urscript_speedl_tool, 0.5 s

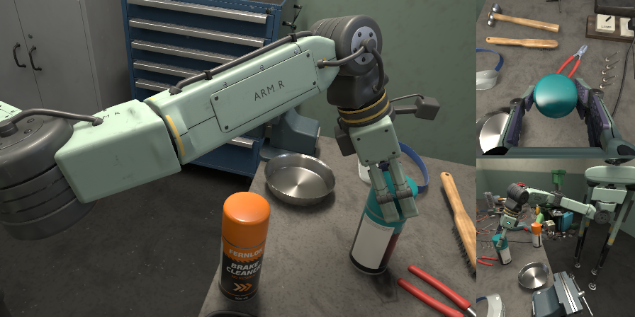R 260 358 424, 51 86 -7, -14 0 -99, 64. Camera 522, 4 59 81, 100 -7 0

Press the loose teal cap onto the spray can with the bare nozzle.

speedl(in_tool([-0.004, -0.001, 0.005, 0.00, 0.00, 0.00]), a=5)
rq_move(81)
